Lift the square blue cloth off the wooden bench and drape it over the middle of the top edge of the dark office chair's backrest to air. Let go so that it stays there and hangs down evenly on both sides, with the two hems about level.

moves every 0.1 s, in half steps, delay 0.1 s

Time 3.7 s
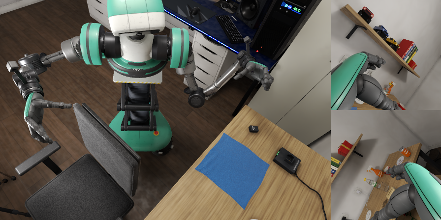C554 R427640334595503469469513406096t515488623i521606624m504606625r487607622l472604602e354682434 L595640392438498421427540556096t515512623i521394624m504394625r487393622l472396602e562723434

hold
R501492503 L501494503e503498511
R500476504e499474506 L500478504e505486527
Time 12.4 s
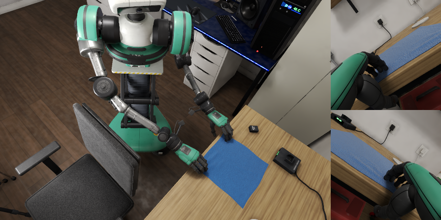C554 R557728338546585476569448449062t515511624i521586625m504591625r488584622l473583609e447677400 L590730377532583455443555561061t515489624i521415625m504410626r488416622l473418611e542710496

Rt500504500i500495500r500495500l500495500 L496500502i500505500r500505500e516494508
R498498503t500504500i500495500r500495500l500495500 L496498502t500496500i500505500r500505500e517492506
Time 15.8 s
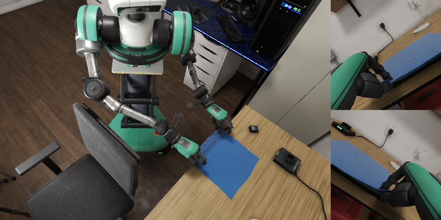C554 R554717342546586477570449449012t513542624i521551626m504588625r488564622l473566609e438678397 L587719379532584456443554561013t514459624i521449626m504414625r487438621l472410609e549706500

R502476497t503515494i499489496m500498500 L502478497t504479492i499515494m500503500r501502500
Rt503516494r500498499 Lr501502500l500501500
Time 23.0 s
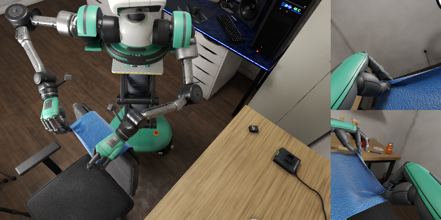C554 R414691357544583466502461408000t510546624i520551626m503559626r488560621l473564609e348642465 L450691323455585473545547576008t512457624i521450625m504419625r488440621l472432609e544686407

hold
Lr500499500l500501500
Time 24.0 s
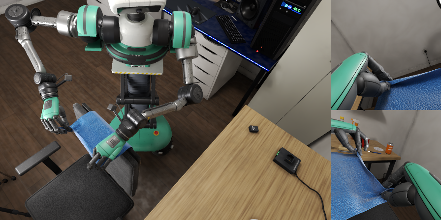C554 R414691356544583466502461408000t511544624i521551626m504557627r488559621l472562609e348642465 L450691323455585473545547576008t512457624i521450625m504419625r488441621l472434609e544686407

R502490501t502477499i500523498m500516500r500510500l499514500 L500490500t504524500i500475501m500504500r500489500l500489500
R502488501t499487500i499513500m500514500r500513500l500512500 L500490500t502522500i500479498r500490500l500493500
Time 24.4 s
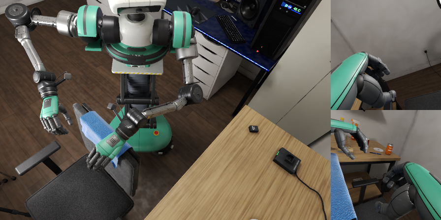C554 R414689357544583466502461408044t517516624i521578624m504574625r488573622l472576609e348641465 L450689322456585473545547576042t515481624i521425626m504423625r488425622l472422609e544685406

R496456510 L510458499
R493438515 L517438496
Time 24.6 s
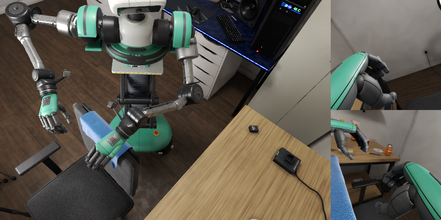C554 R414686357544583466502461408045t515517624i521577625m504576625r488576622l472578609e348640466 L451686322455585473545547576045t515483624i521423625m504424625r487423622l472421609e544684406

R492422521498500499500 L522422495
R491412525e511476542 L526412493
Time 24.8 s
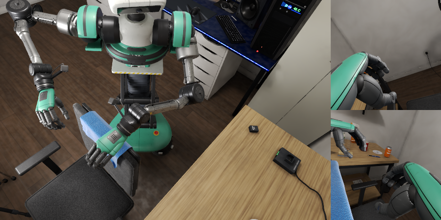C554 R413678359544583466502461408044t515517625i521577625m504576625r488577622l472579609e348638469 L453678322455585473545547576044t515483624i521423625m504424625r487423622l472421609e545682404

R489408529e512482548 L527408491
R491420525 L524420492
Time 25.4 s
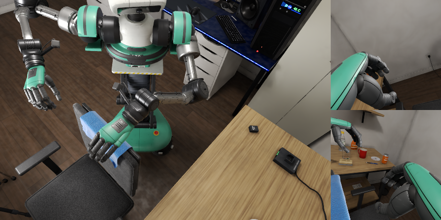C554 R410657365544583465502460408044t515517625i521577625m504576625r488577622l472579609e351633481 L459657320455585473545547576044t515483624i521423625m504424625r487423622l472421609e546671399

hold
hold
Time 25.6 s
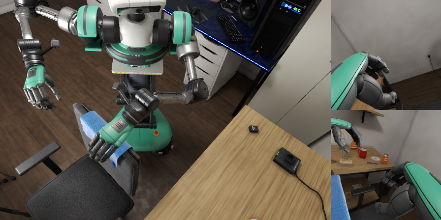C554 R410658365544583465502461408044t515517625i521577625m504576625r488577622l472579609e351633481 L459657320455585473545547576044t515483624i521423625m504424625r487423622l472421609e546670399

hold
hold
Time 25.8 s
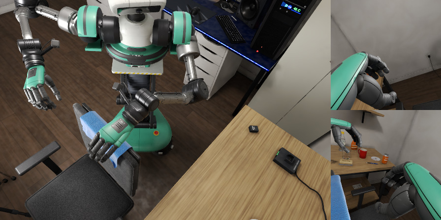C554 R410658365544583465502461408044t515517625i521577625m504576625r488577622l472579609e351633481 L459657320455585473545547576044t515483624i521423625m504424625r487423622l472421609e546670399

hold
hold
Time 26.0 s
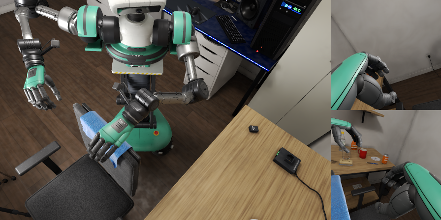C554 R410658365544583465502460408044t515517625i521577625m504576625r488577622l472579609e351633481 L459657320455585473545547576044t515483624i521423625m504424625r487423622l472421609e546670399

hold
hold
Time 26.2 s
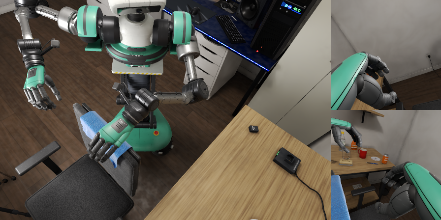C554 R410658365544583465502460408044t515517625i521577625m504576625r488577622l472579609e351633481 L459657320455585473545547576044t515483624i521423625m504424625r487423622l472421609e546671399

hold
hold
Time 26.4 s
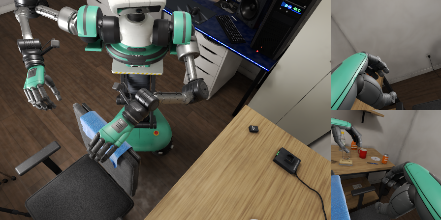C554 R410658365544583465502460408044t515517625i521577625m504576625r488577622l472579609e351633481 L459657320455585473545547576044t515483624i521423625m504424625r487423622l472421609e546671399

hold
hold
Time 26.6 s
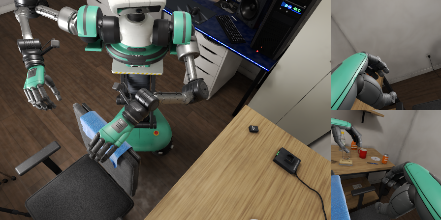C554 R410658365544583465502460408044t515517625i521577625m504576625r488577622l472579609e351633481 L459657320455585473545547576044t515483624i521423625m504424625r487423622l472421609e546671399

hold
hold
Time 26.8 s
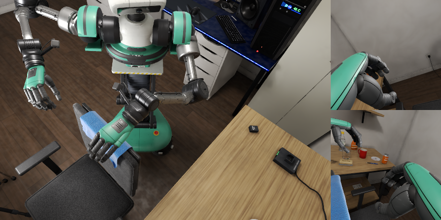C554 R410658365544583465502460408044t515517625i521577625m504576625r488577622l472579609e351633481 L459657320455585473545547576044t515483624i521423625m504424625r487423622l472421609e546671399

done
